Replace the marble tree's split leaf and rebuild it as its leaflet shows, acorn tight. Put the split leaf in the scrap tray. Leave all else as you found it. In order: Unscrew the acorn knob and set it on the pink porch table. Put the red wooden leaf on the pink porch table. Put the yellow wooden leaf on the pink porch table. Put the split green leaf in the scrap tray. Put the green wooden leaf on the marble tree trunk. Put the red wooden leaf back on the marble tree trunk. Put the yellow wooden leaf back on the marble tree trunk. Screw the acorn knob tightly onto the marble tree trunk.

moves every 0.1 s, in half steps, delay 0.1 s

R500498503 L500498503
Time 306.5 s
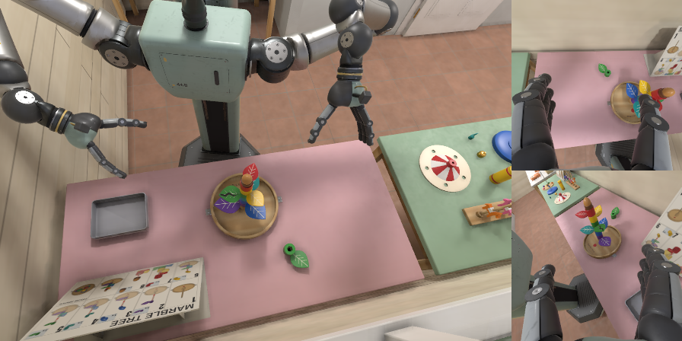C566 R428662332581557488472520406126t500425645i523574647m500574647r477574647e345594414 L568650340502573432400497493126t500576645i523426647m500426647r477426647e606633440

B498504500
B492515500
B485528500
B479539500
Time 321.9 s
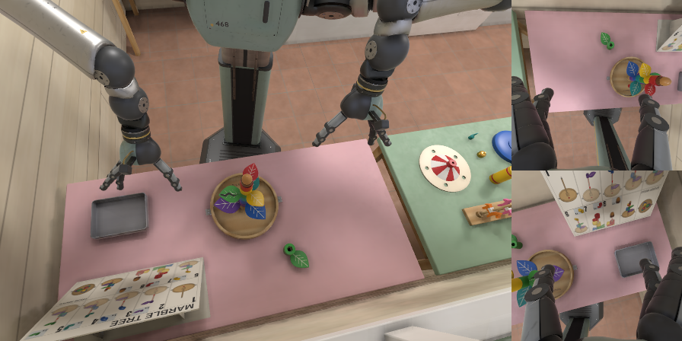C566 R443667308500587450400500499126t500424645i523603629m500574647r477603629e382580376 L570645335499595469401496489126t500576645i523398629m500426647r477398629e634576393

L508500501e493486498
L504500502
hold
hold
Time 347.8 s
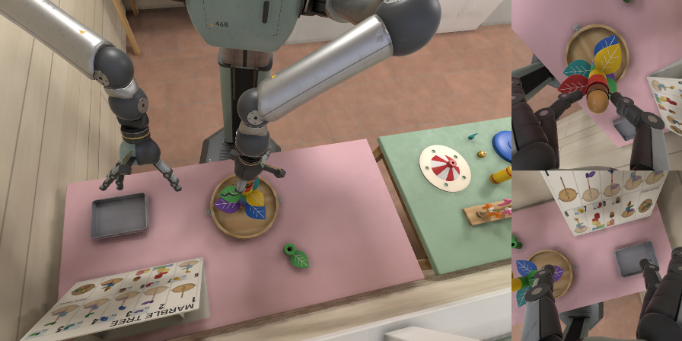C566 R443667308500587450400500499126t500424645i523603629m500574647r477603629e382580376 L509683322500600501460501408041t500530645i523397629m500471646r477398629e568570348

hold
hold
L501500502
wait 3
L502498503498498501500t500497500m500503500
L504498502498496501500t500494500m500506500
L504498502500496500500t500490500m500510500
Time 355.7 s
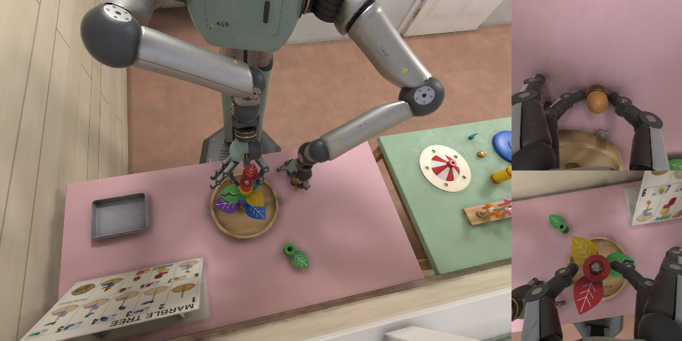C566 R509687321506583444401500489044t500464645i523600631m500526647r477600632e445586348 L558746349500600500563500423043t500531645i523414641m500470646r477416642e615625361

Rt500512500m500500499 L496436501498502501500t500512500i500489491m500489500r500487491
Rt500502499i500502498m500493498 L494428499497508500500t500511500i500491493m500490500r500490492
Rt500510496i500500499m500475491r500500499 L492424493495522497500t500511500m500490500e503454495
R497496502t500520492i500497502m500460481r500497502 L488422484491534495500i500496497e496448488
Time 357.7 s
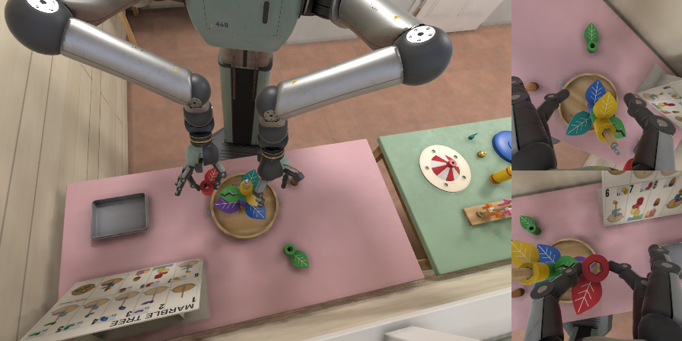C566 R476691316505583445400500490032t500472644i523581644m500523646r477586642e413587353 L526688313511591459425481437083t500551645i523397629m500451646r477398629e580582345

R455570446499502498500e452568510 L439488507493538478500
R461574444e453586512 L444496526494534479500e412480501
R466576445e471578508 L456506545495528481500e409472508
R470576447e485574507 L468510553496522485500e425484509
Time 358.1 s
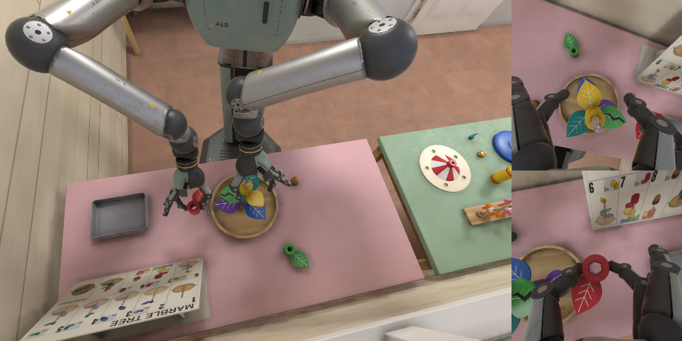C566 R466707304505583444400500491032t500472644i523581644m500523646r477586642e403602355 L513685313514586451408493462083t500551645i523397629m500451646r477398629e561579344

R479580451e495578504 L482514548497514492500e450502504
R484584454499502498500 L495516535498506497500e463500504
R491584463 L502516519e469496506
R496580475 L502512506e481498505
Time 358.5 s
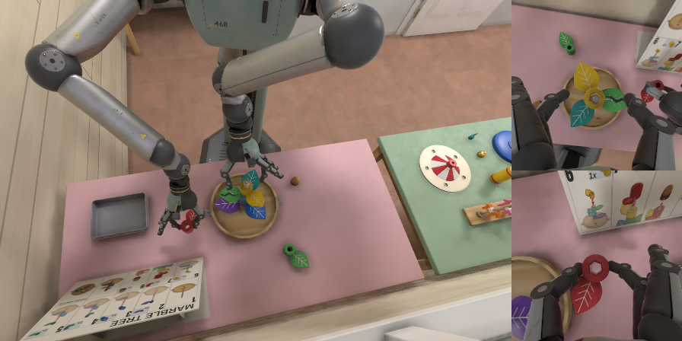C566 R459725292504583444400500492032t500472644i523581644m500523646r477586642e402617356 L508688322514584447404500474083t500551645i523397629m500451646r477398629e548576346

R500564487 L502506503e494498502
R505544496 Le500502500
R504530499
R504520502500500500500
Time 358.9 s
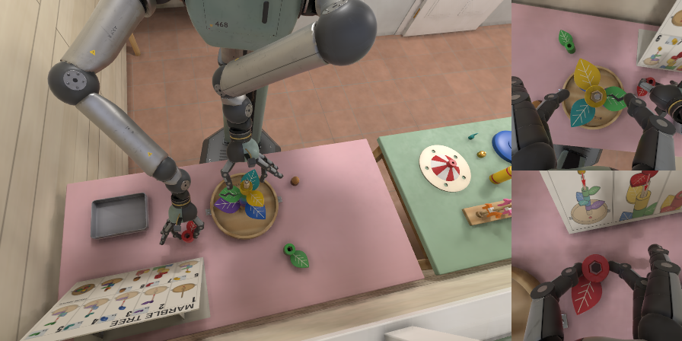C566 R458740288504583444400500493032t500472644i523581644m500523646r477586642e406626355 L508690323514584447404500473083t500551645i523397629m500451646r477398629e545575347

R502510503 L501500502
hold
hold
hold
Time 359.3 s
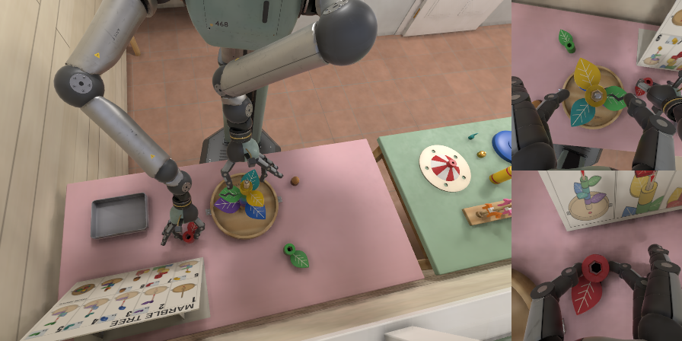C566 R458742288504583444400500493032t500472644i523581644m500523646r477586642e408628355 L508690323514584447404500473083t500551645i523397629m500451646r477398629e545575347

R502502503500502500500t500515496m500476491 L501502502t500494500m500504500
R502502503500504500500t500499500m500499500 L501506502t500491500m500507500
Rm500500501 L503514500t500488500m500510500
Rm500501500 L503522500t500491500m500511500
R501502502t500499500 L503526500t500494500m500512500
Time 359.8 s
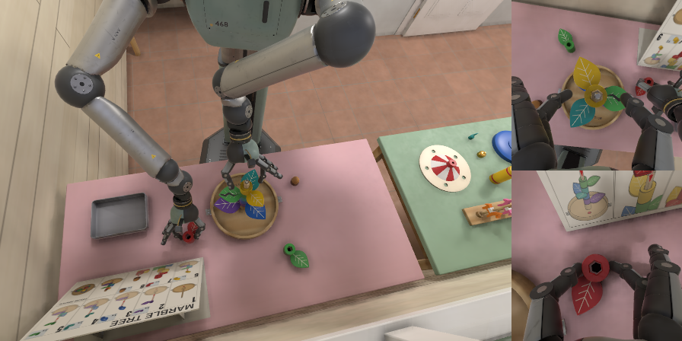C566 R458742288503583444400500494036t500471645i523581644m500525647r477586642e408629355 L508692323514584447404500473070t500544645i523397629m500457646r477398629e545577346

R501498502 L502524503t500494500m500512500
R501492502t500495500i500501499m500504499r500501499 L502516503t500492500m500512500
R501484502t500490500i500511493m500511499r500508494 L502510503t500490500m500512500
R501470502t500487500i500513492m500514499r500512491 Lt500489500m500511500
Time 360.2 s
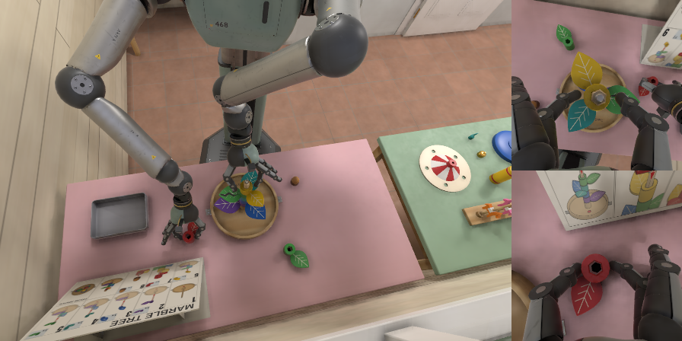C566 R458743288503583444400500494039t500469645i523581644m500526647r477586642e408629355 L508697323514584447404500473049t500537645i523397629m500470647r477398629e543581345

R501460502t500488500i500513491m500513500r500511492 L501500502t500488500m500505500
R504448499t500488500i500512491m500511500r500509493 L501498502500500500500t500498499m500505498
R506438495t500488500i500509493m500510500r500506495 Lt500489496i500502502m500521492r500504503
R514432489t500490500i500506495m500509500 Lt500479491i500505505m500537482r500506505
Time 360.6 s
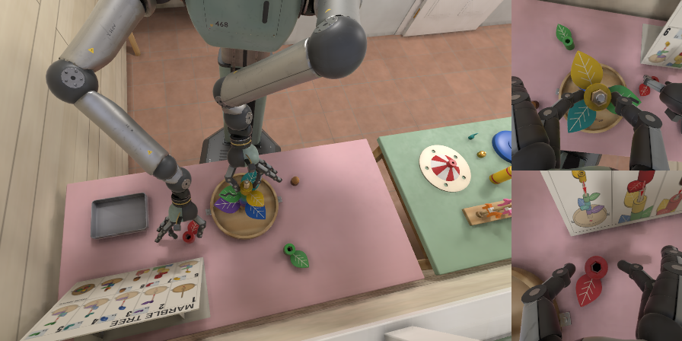C566 R459734288503583444400500494067t500456645i523596635m500541646r477598633e405624355 L509698323514584447404500473036t500529646i523397629m500475647r477398629e543581345

R523432484t500494500 L501496502t500473489i500508506m500542477r500506505
R531434481t500498500i500501499r500501499 L500484503i500507506r500506505
R535436477 L500470503t500472489i500506505m500543477r500506505
R539442479t500501500 L500452503i500507505r500507505
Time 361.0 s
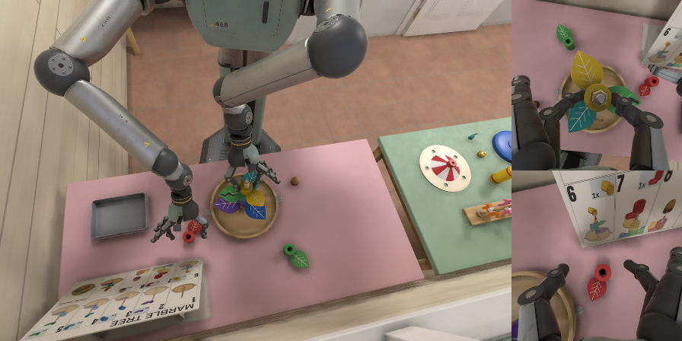C566 R464719284503583444400500494084t500448645i523602630m500549646r477602630e407614353 L509696323515584448404500473033t500527644i523405635m500477646r477405635e544579346

R544444478 L500438503r500507504
R549446479 L500430503r500507504
R552450484 L500432503i500504502r500507504
R554452490 L502438503i500504502r500507504e522456518
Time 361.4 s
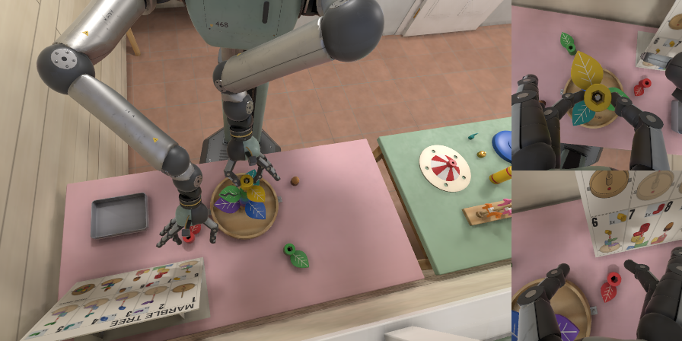C566 R472708279504583444400500494083t500449645i523602629m500550646r477602629e412610351 L509685323515584448404500473032t500527644i523411640m500477646r477412640e547572348

R559452497 L510450503i500505503r500507504
R560458508 L531482504i500505502
R561458515 L552512502
R560464527 L572540501
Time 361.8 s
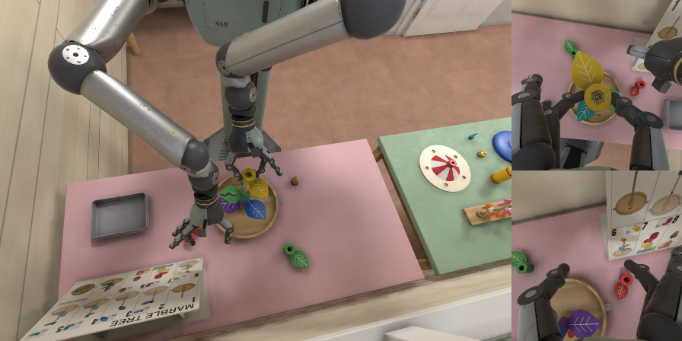C566 R484699278504583444400500494083t500449645i523602629m500550646r477602629e421606348 L511675323514584447404500473032t500527644i523417643m500477646r477420644e553565351

R557468536 L585558501i500504502r500501500
R550474550 L588568501
R545478556 L584572502
R537486563 L579570503499502498500e580574482
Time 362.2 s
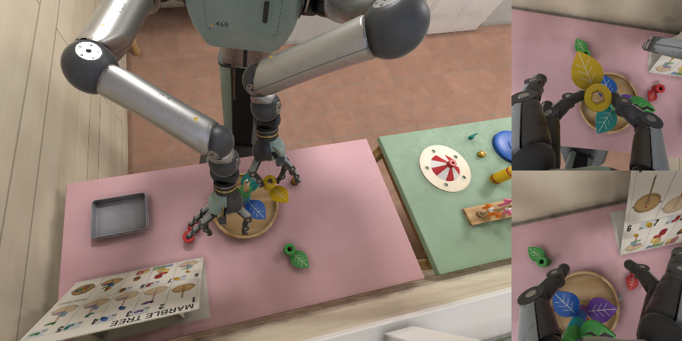C566 R496692286504583444400500494083t500449645i523602629m500550646r477602629e429603347 L528687322514584448404500473032t500527644i523421645m500477646r477422645e565572347

R532488566 L579574503e611600488
R526492568501498502500 L579576503e628620503
R525496570 L581578502e635622525
R522500572500500500500e530488499 L578578502e632616551
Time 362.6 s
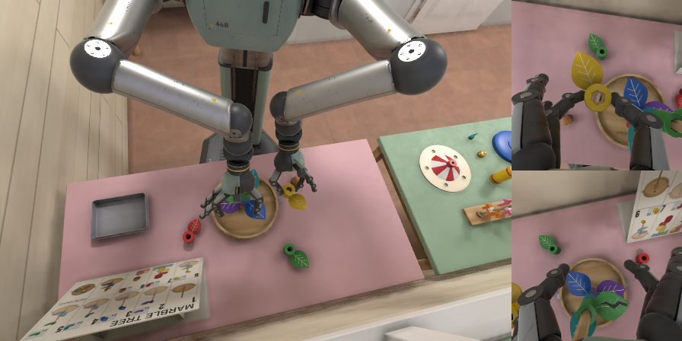C566 R504690301504583444400500493083t500449645i523602629m500550646r477602629e435601346 L547706323514584448403500474032t500527644i523423645m500477646r477422645e594598347

R516504574e538470500 L577580503e628608567
R509506569e544458504 L574582503e616594581
R506510559e539470504 L568580502e597576586
R502516544 L562580501e575562581
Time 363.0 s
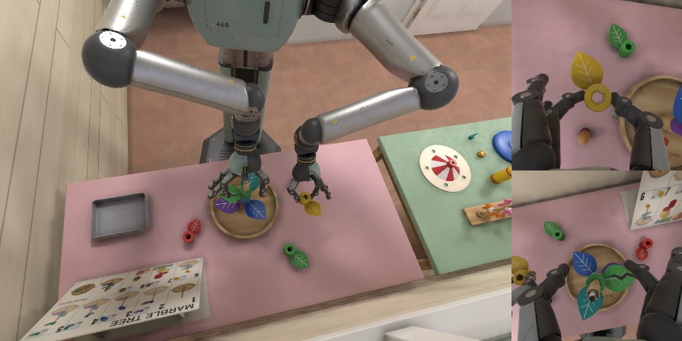C566 R508691315504583444400500493083t500449645i523602629m500550646r477602629e442596346 L562722323514584448403501474032t500527644i523423645m500477646r477422645e614615358

R498520530 L553578499e552550566
R497518515 L533562497498502501500e524538540
R497514505 L513548497e504528515
L499532498
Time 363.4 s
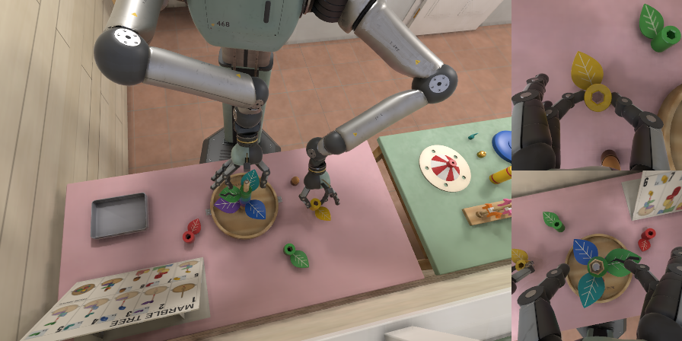C566 R509695322504583444400500493083t500449645i523602629m500550646r477602629e446596346 L574739323515584448403501474032t500527644i523423645m500477646r477422645e625627371

L496524501
L496510501
hold
hold
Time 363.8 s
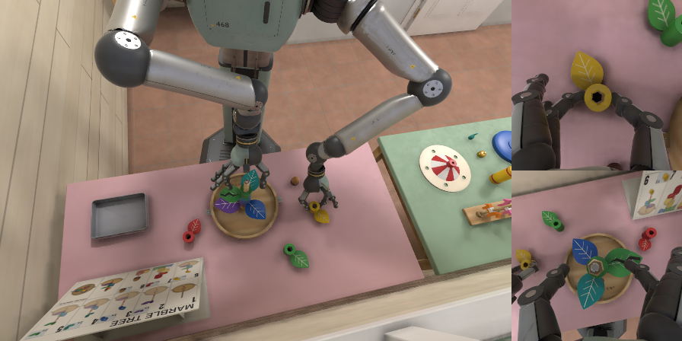C566 R509696321504583444400500493083t500449645i523602629m500550646r477602629e446597346 L575745323514584448403500475032t500527644i523423645m500477646r477422645e624629371

R498500501
hold
hold
L496498501
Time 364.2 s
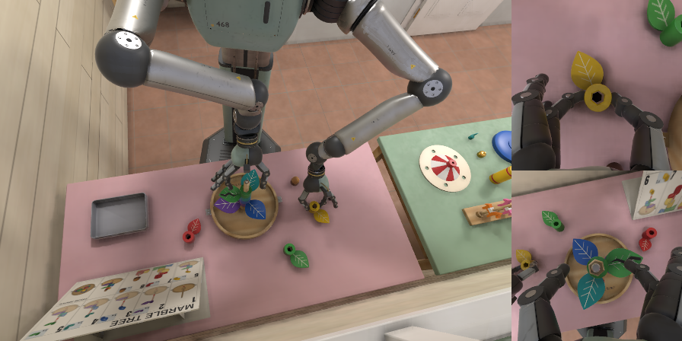C566 R509696321504583444400500493083t500449645i523602629m500550646r477602629e446597346 L575745323514584448403500475032t500527644i523423645m500477646r477422645e624629371

L494498502
hold
hold
hold
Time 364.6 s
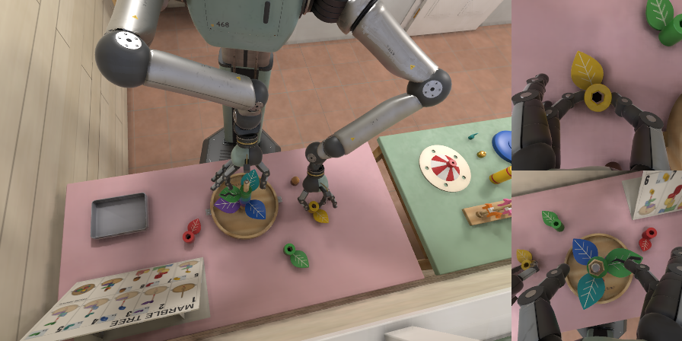C566 R509696321504583444400500493083t500449645i523602629m500550646r477602629e446597346 L574744323514584448403500475032t500527644i523423645m500477646r477422645e624630371

R497502502t500503500m500497500 L498498501500498500500t500483495m500528489
R497506502t500506500m500493500 L498498501500496500500t500497499m500505499
R497516502t500509500m500490500 Lt500501500m500500501
R498522504t500510500m500489500 Lm500499500
R498526504t500508500m500488500 Lt500501500
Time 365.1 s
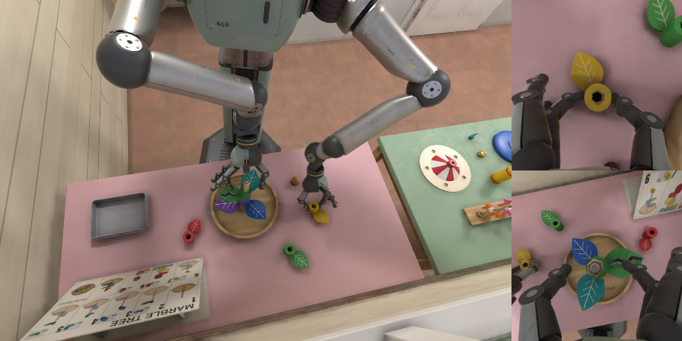C566 R508698321504583444400500493073t500453645i523602629m500544646r477602629e446598346 L574744323515584448404500473036t500529644i523423645m500476647r477422645e624630371

R498524504t500506500m500488500 L498498501m500500499
R498518504t500507500m500488500 L498492501t500504500m500497499
R497510502t500509500m500488500 L498484501t500509500i500489494m500490499r500489494
R498504501t500511500m500489500 L498472501t500512500i500484491m500486500r500484491
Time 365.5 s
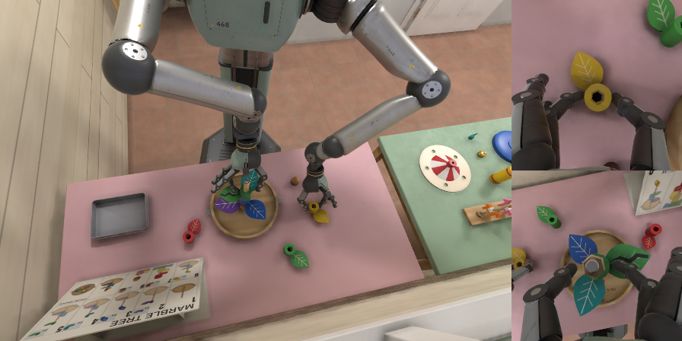C566 R508703321504583444400500493051t500461645i523602629m500530646r477602629e447602346 L574744323514584448404500473039t500531644i523423645m500474646r477422645e624630371

Rt500512500m500495500 L498462501t500513500i500484490m500487500r500484490
Rt500512500m500501500 L496456495t500512500i500485490m500488500r500486490
Rt500504499m500490497 L490456487499498498500t500512500i500490492m500489500r500490493
Rt500513495i500495504m500472489r500495504 L480458472499496498500t500510500i500493494m500491500
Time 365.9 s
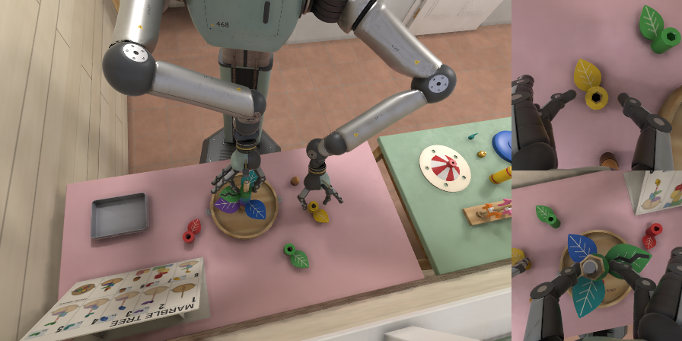C566 R508704321504583444400500493036t500471645i523602629m500526647r477602629e447603346 L574737322514584448404500473066t500543645i523405635m500459646r477404635e626627372

R497496502t500522490i500494505m500457478r500494505 L472462458499496498500t500506500r500497498
R498486504t500526489i500494505m500456476r500494505 L463470447500494500500t500502500i500496496
R500470503t500528489i500494505m500456476r500494505 L461476442500494500500i500496496
R500452503i500494505r500494505 L460482440499494498500
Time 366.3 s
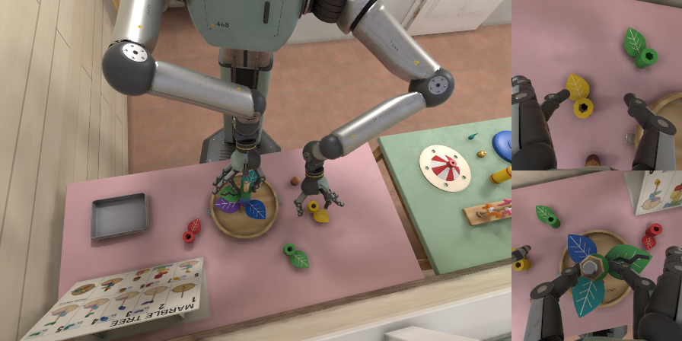C566 R508702321504583444400500493033t500472644i523597634m500523646r477597634e447601346 L567729311516584448405500470083t500552645i523402633m500451646r477398630e618626364

R500438503i500493505r500493505 L461488442499494498500
R500432503i500493504r500493504e500434510 L461492442499494498500i500494494
R500430503e504424515 L460496440497494500500
R500430503i500495503r500495503e501430517 L461502442497494500500
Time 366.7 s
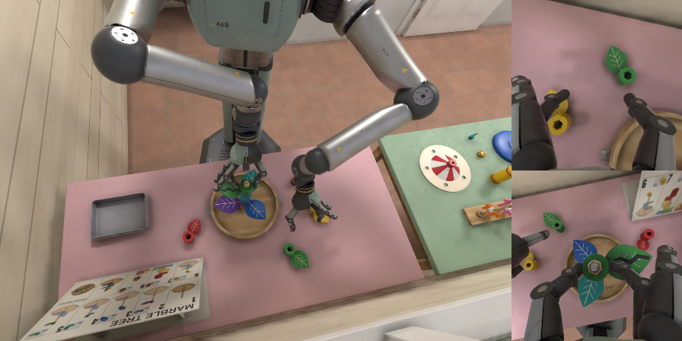C566 R508689321504583444400500493033t500472644i523588640m500523646r477588640e447588348 L559727298520583448406501466083t500551645i523402633m500451646r477398629e606628355

R498432501i500493504r500493504e500426523 L461506442499494498500i500496496
R498434501e495436522 L462512443499494498500
R493440501 L467522449497496500500
R472462497 L478528466497498500500
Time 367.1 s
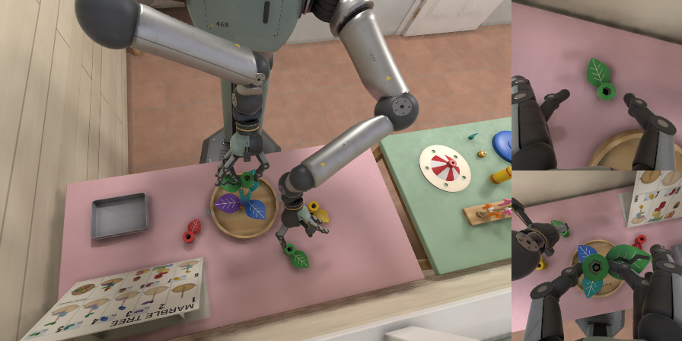C566 R509677321504583444400500493032t500472644i523582643m500522646r477582643e446576352 L552729286522583448408501462083t500551645i523401633m500451646r477398629e596630350

R448484493500502500500t500528489i500498501r500498501 L485530481
R423506490500504500500 L492524493i500496496
R406518488500506500500 L497514500
R398528487500506500500 L500506503
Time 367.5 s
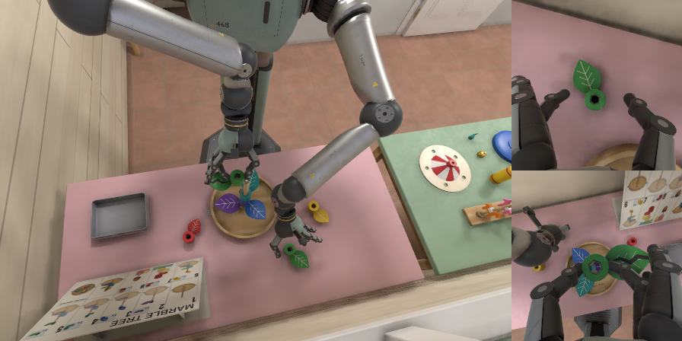C566 R499673320503583444400500494032t500472644i523580645m500522646r477580645e436573353 L549735281523582448408501461083t500551645i523402633m500451646r477398629e589634348

R400534487500506500500e405536506 L500500503500498500500
R400538487500508500500 Li500496496
R400540487500508500500
R402540486500508500500
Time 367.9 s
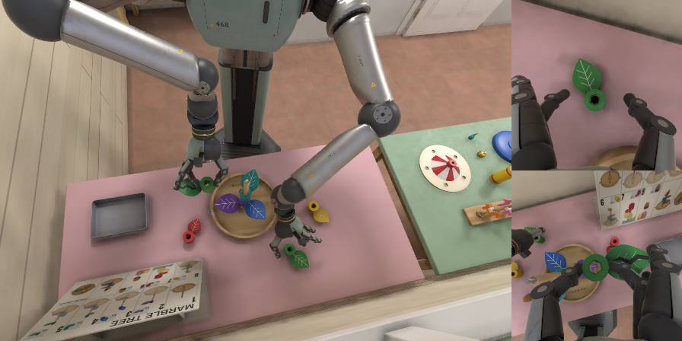C566 R477680316501583444400500499032t500472644i523580645m500522646r477580645e415580355 L549736281523582448408501460083t500551645i523402633m500451646r477398629e589635348

R402542486500508500500
R406540485500506500500 Li500496496
R408544487500506500500e414554543
R408544487500508500500e415562550 Li500494494
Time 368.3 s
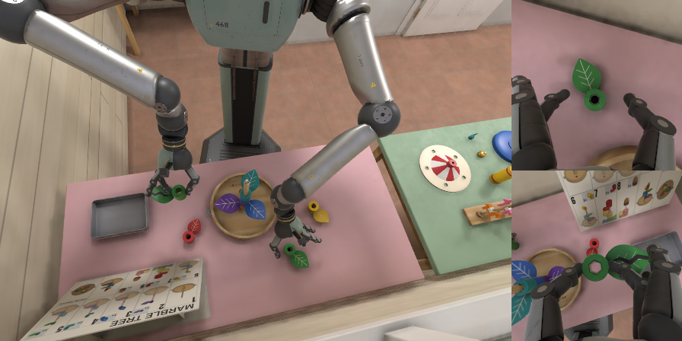C566 R455690312497583445400500505032t500472644i523580645m500522646r477580645e396588362 L549736281523582448408501460083t500551645i523402633m500451646r477398629e589635348

R406546488500508500500e423558554
R408548487500506500500e430560556
R410550487500506500500e441558557 L500498503i500496496
R410550487499508498500e453542550
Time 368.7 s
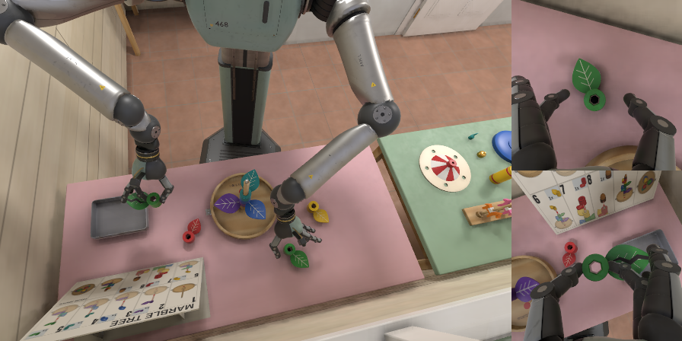C566 R434700309494583445401500511032t500472644i523580645m500522646r477580645e379601374 L548736281523582448408501460083t500551645i523401632m500451646r477398629e589634348

R412550486497508500500e462542548
R413554487498506501500e465544543
R417558489500506500500
R428556490499506498500 Li500496496
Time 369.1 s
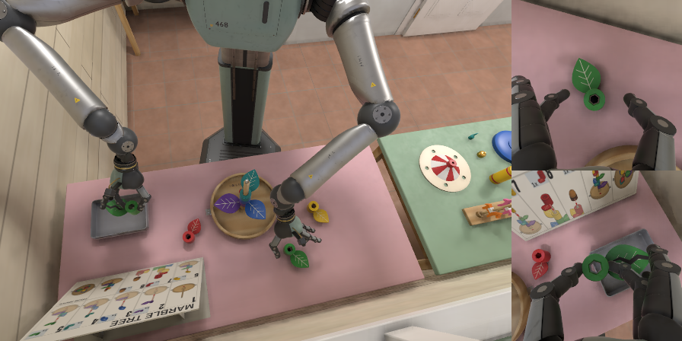C566 R414712305491583445401500516032t500472644i523580645m500522646r477580645e370611385 L548736281523582448408501460083t500551645i523402633m500451646r477398629e589635348

R441556493
R466544496
R487532500
R498514501 Li500496496
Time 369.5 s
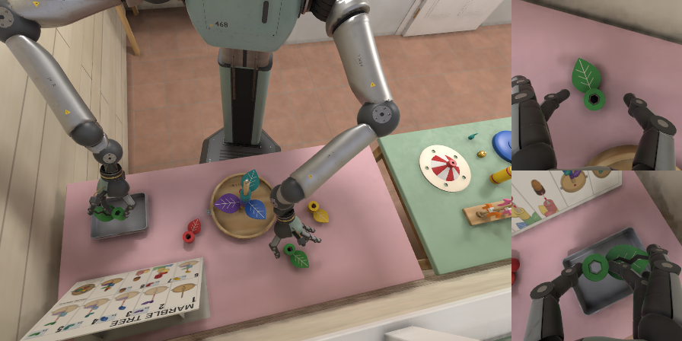C566 R401724303490583446402500519032t500472644i523580645m500522646r477580645e368616388 L548736281523582448408501460083t500551645i523402633m500451646r477398629e589635348

hold
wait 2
Li500496496
R504498502 L504498502
R507496502
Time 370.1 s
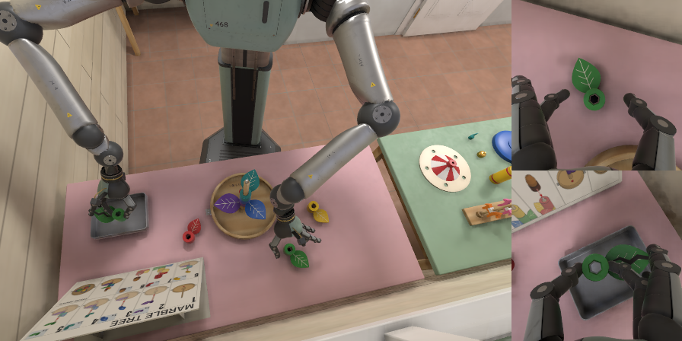C566 R400726303490583445402500519032t500472644i523580645m500522646r477580645e369617387 L548736281523582448408501460083t500551645i523402633m500451646r477398629e589635348

L504500502
Li500496496
L502498503
hold
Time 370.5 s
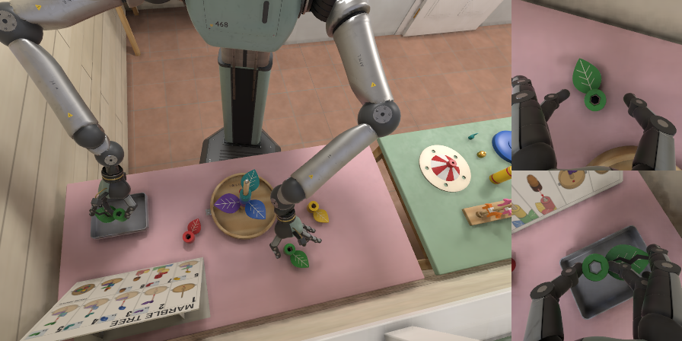C566 R401726303490583445402500519032t500472644i523580645m500522646r477580645e369617387 L549736281523582448408501460083t500551645i523403634m500451646r477398629e589635349

R500500500 L501500502t500497500i500495495m500504500
R502504496 L502504503t500493500m500508500
R501514492500500503500 L502510506t500490500m500511500
R500528490501500504500 L501518507t500490500m500511500
R499538493 L501524507t500492500m500511500
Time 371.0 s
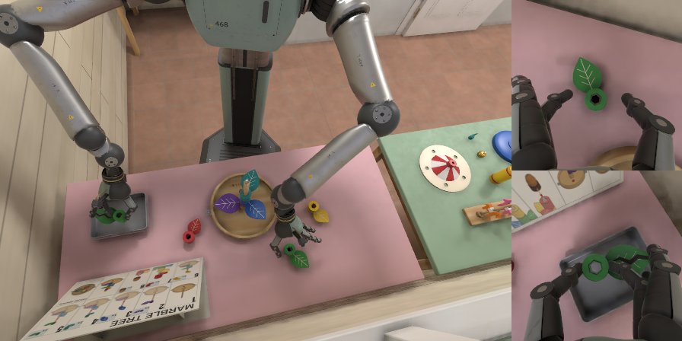C566 R401728302489583445402500519032t500472644i523580645m500522646r477580645e370618386 L549737281523582448408501460071t500546645i523402633m500457646r477398629e589635349

R500542497501500502500 L501526507t500494500m500512500
R501538502 L501522504t500492500m500512500
R501530504 L501516504t500490500m500511500
R502522503 L502508503t500489500m500510500
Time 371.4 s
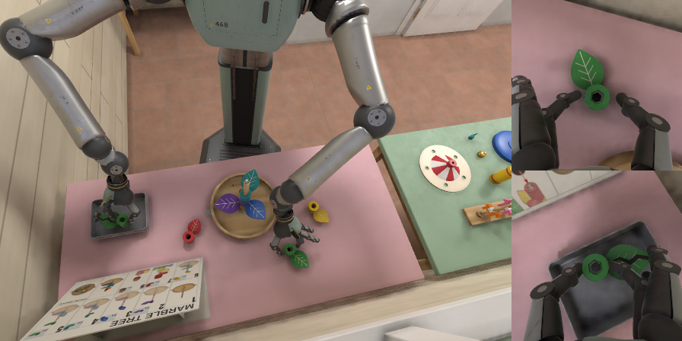C566 R401737300488584446402498519032t500472644i523580645m500522646r477580645e373623382 L549743282524582448408501460049t500538645i523402633m500471646r477398629e588638349

R502516503 Lt500488500m500504500
R501508502 Lt500494500m500501500
Lt500492498i500497497m500516495r500502502
L501500502t500483494i500499499m500533485r500505504
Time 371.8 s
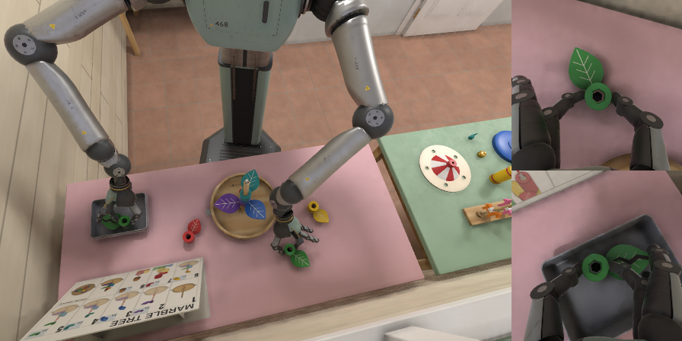C566 R401741300488583446402498519032t500472644i523580645m500523646r477580645e375625381 L549744282523582448408501460036t500529645i523402633m500475647r477398629e587639349

Lt500473489i500503502m500544475r500506505
L500492500i500504503m500541477r500506505
L500480500t500471488i500504503m500542477r500506505
L496460498499492508500i500502501r500506505
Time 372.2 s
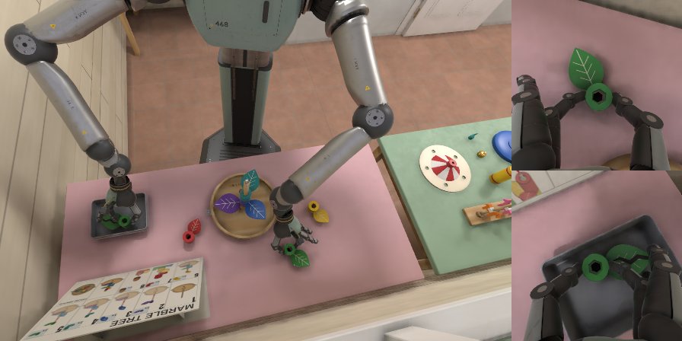C566 R401741300488583446402498519032t500472644i523580645m500523646r477580645e375625381 L549744282523582448408501460033t500529645i523408638m500479646r477403634e587638349

L488438494497476522500i500501501r500506505
L482426494496460537500
L479426493499444550500
L479432496501434556500
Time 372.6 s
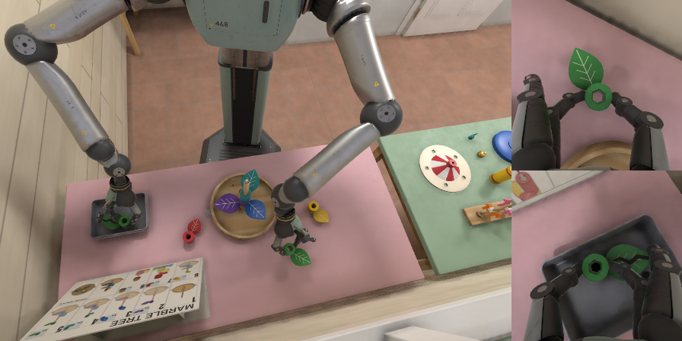C566 R401741300488583446402498519032t500472644i523580645m500522646r477580645e375625381 L546732281519584450418486445032t500528644i523413641m500478646r477410640e592635350

L479432499503426559500
L478434502505424557500e510494503
L478434505508422555500
L476434509511422552500
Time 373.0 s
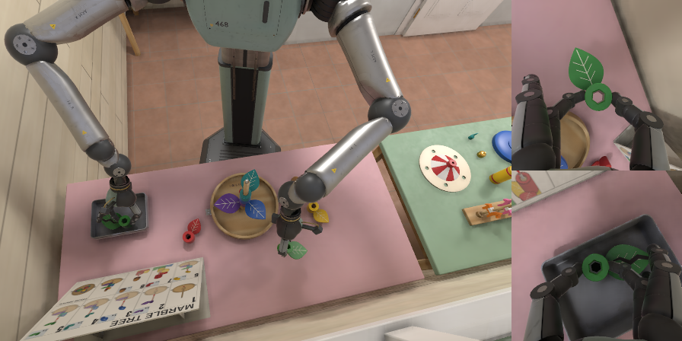C566 R401741300488583446402498519032t500472644i523580645m500523646r477580645e375625381 L541718280506591458468462413032t500528644i523412641m500478646r477412641e597634352

L476436512516422552500e502484496
L477438513519424549500e502452486
L476434514522422547500e505430483
L475436520525420544500e504432486
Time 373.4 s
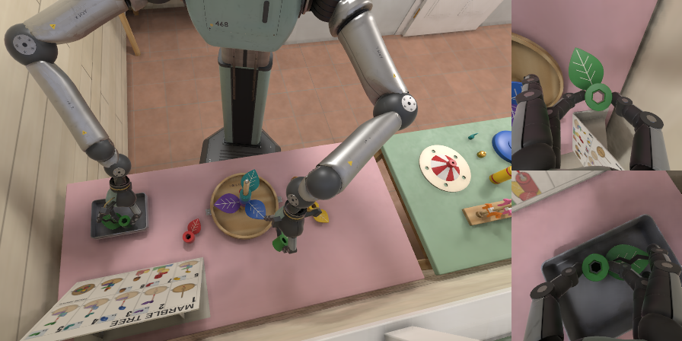C566 R401741300488583446402498519032t500472644i523580645m500523646r477580645e375625381 L536704283492594468535473411032t500528644i523412641m500478646r477413641e599629351

L476438524528420542500e504450492
L477440526531420539500e505458496
L475442530534420537500e506458498
Re507502489 L475446533537422534500e506452501
